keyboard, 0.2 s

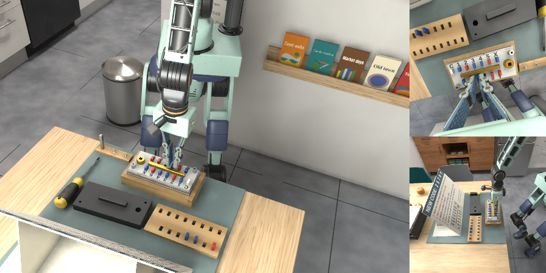R -19 766 723, 0 100 0, -94 0 34, 10. Base. Camera 864, 6 68 73, 100 -9 0

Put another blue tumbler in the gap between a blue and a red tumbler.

> d7 r10 s29
